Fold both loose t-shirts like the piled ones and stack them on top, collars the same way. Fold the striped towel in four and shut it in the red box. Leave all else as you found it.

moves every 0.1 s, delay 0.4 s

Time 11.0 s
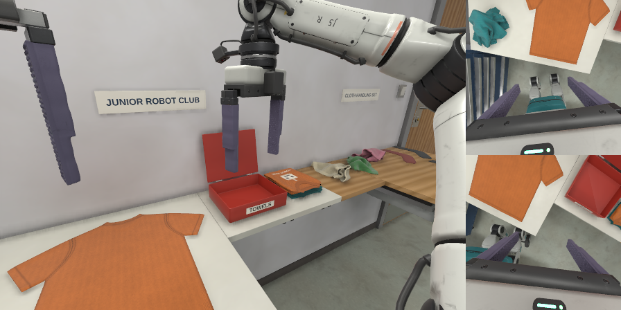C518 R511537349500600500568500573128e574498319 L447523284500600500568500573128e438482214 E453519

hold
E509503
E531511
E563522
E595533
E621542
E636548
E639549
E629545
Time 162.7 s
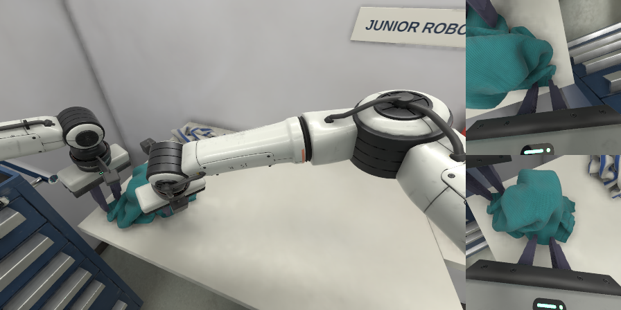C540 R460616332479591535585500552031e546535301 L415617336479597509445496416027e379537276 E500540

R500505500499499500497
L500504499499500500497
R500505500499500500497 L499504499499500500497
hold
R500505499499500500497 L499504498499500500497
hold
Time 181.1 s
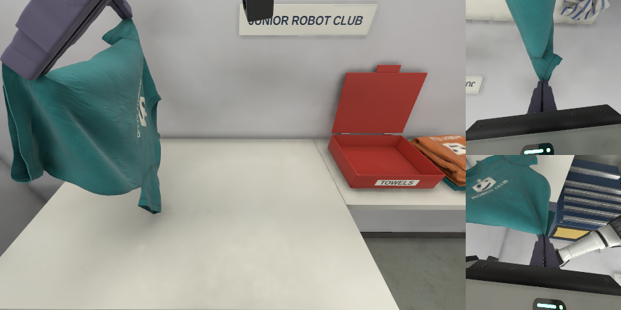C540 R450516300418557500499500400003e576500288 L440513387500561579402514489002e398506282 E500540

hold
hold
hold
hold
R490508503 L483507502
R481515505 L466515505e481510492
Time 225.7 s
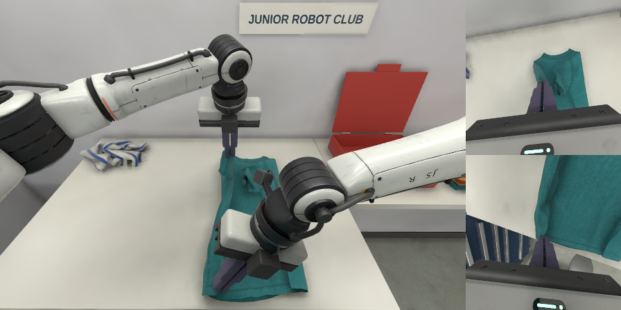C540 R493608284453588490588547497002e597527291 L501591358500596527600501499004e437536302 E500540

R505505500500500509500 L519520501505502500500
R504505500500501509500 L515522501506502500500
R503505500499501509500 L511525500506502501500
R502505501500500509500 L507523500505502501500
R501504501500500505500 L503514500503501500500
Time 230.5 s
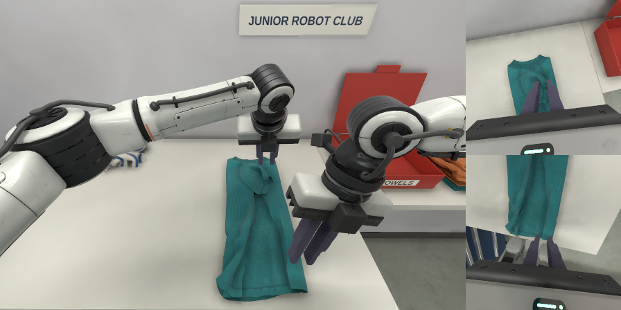C540 R530598291483598487598517498019e611518277 L523596356512592537599490491020e445541302 E500540

R483503497500500498500 L490499500498515504500e492495501
R483503498500500498500 L490498500499515503500
R483502498 L490498500499515503500
R483502497500499499500e480495509 L490499500499515503500
R484503497500499498500 L490499501499515504500
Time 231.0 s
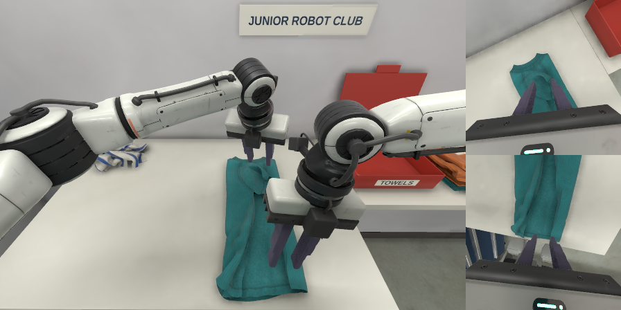C540 R521600290487598486599513498033e602516284 L518596356516594531593496464040e440541302 E500540

R484503498500500498500 L490498500498515504500
R483503498500500498500 L491498500499516503500
R483502498 L490499500499516503500
R483502497500500499500 L489499500499515504500
R484503497500500498500 L491498500499515504500
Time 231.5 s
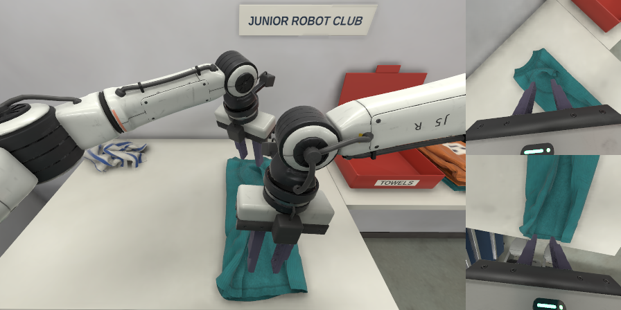C540 R512602289491599486600509499033e590514290 L512595356518595524579501438040e436540302 E500540

R484504497500500498500 L491498500498515503500
R488505499500500499500 L491500500499514501500
R494505500500500499500 L492501500500514500500
R497506500500500499500 L493502500499514500500
R497506499500500499500 L492501500499513499500
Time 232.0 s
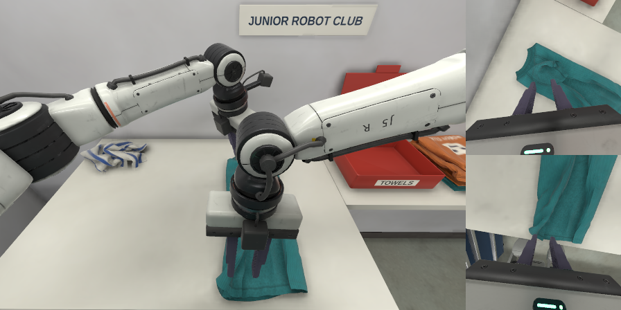C540 R502603287494599486600506499033e578514295 L507594356518597516557504418040e434539302 E500540

R496506500500500499500 L492501500499513499500
R495506500500500498500 L492501500499514499500
R496507500 L492502500500514499500
R496507500500500499500e491500501 L492502500500513499500e496498500
R496506500500500499500 L492501500499513500500
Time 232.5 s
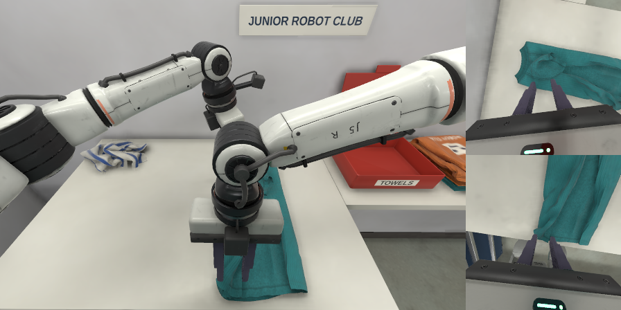C540 R498606287497599486600503499033e572515297 L502594356521597509533502406040e431540302 E500540

R496506500 L492500500499512500500
R498508500 L496500500500508499500
R499508500
R500508500
R500509500
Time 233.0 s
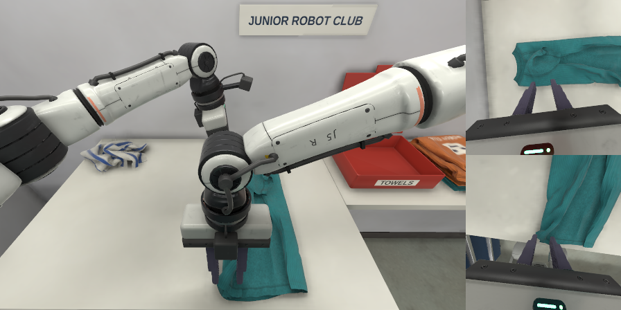C540 R496610287500599486600500499033e566516298 L498595356524597502507500400040e430540302 E500540

R500510500
R500509500500500499500
R500505500
hold
hold
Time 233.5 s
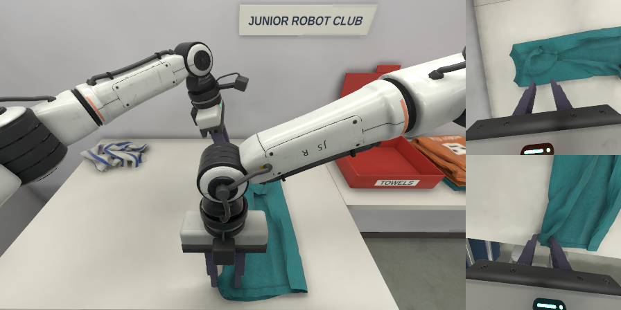C540 R495614287500599486600500499033e565518299 L496595356525597500500500400040e429541302 E500540

R500500500500500500497
hold
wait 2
R500500500500500501497
hold
R500500500500500500497
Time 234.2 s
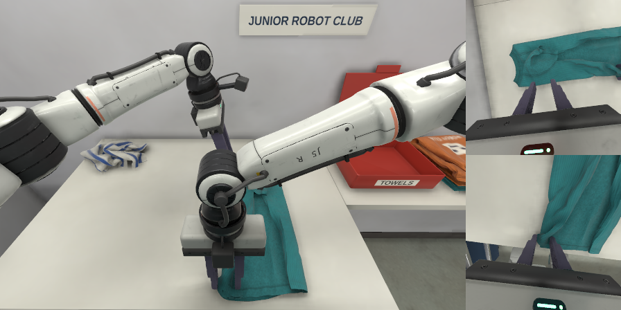C540 R496617287501599486600499499033e564520299 L496595356525597500500500400040e429541302 E500540

hold
R500500500500500500497
hold
R500500500500500500497
hold
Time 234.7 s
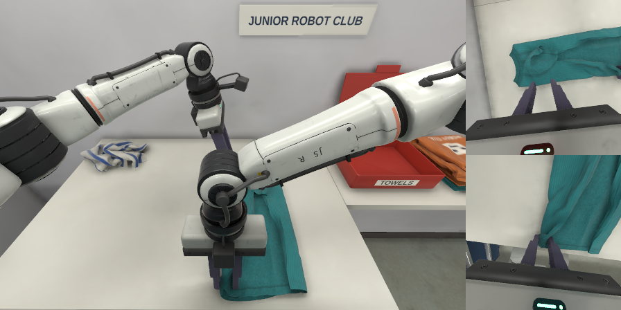C540 R496617287500599486600500499025e564520299 L496595356525597500500500400040e429541302 E500540

R500500500500500500497
hold
R500501500500500500497
hold
R500500500500500500497
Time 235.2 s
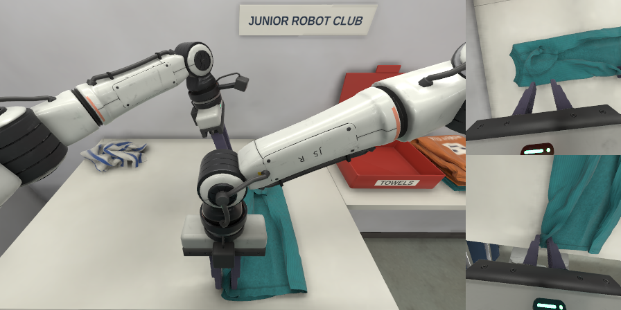C540 R496616287500599486600500499016e564520299 L496595356525597500500500400040e429541302 E500540

hold
R500500500500500500497
hold
R500500500500500500497
hold
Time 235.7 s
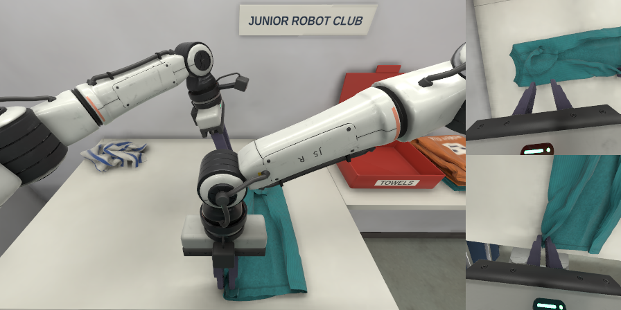C540 R496617287500599486600500499011e564520299 L496595356525597500500500400040e429541302 E500540

hold
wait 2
R502496499500500502500
R504492499500500504500
R506490500500500505500
R507490500500500504500
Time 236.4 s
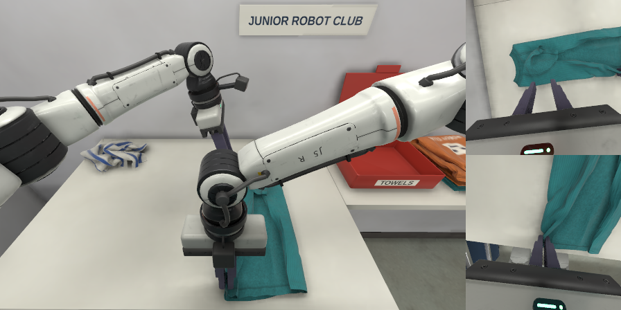C540 R496616287500599486600500499005e564520299 L496595356525597500500500400040e429541302 E500540

R509493498500500505500
R511496497500500506500
R513498498500501507500
R513499498499501507500
R512502498499500506500
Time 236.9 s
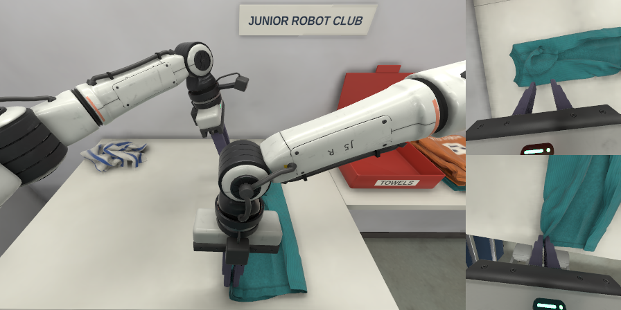C540 R498612286493599486600507499005e572518297 L496595356525597500500500400040e429541302 E500540

R511504498500500505500e522503492
R511505499500501505500
R510505498500500505500
R506504498500500503500
R502501500
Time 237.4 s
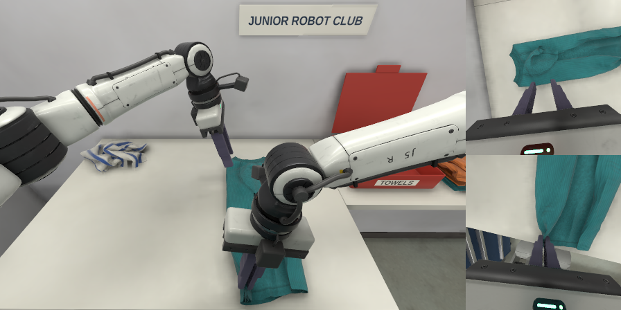C540 R506612285479597486598521498005e590520293 L496595356525597500500500400040e429541302 E500540

hold
hold
R494499501500500499500
R488499501500500497500
R486499501500500497500
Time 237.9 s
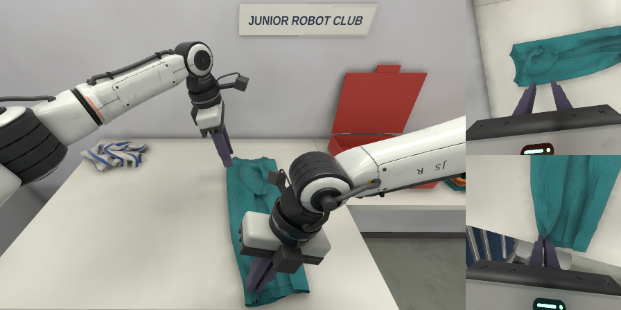C540 R509613285475596486597525498005e596522290 L496595356525597500500500400040e429541302 E500540

R486499502500500497500
R486500502500500496500
R484502502500499496500
R484503502500499496500
R485503502500500496500
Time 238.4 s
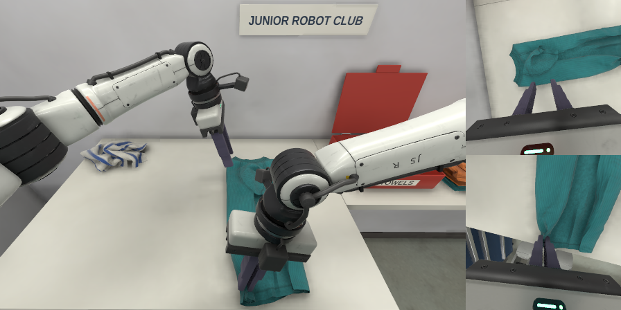C540 R504613285479597486598521498005e590521293 L497595356525597500500500400040e429541302 E500540

R491502501
hold
hold
hold
hold
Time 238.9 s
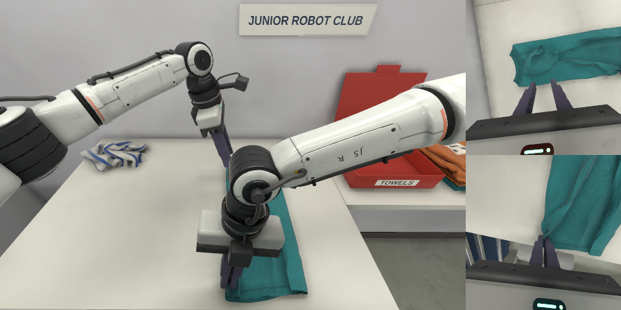C540 R496614286487598486599513499005e576521298 L496595356525597500500500400040e429541302 E500540

R500500500500500499517
R499501500500500498500
R498501501500500498500
R499500500500500497500
R498498500500499497500
R496495500500499496500e487492500
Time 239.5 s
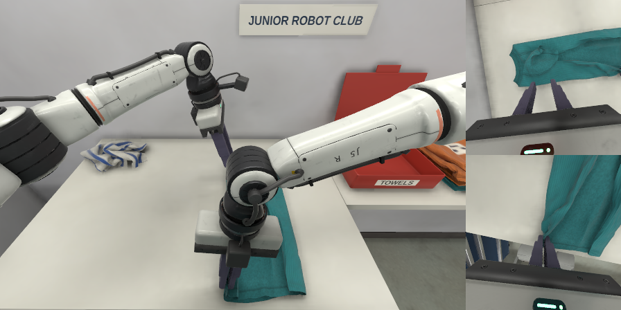C540 R496614286487598486599513498005e574521298 L496595356525597500500500400040e429541302 E500540

R499490502
R504486505499500497500
R505484506498500497500
R504484505497500498500
R503490503
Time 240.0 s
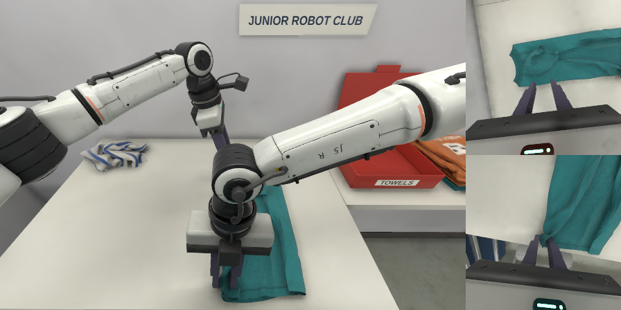C540 R494613286493599485600507499022e569519298 L496595356525597500500500400040e429541302 E500540

hold
hold
hold
R509501503500500499540
R518502507499500499540
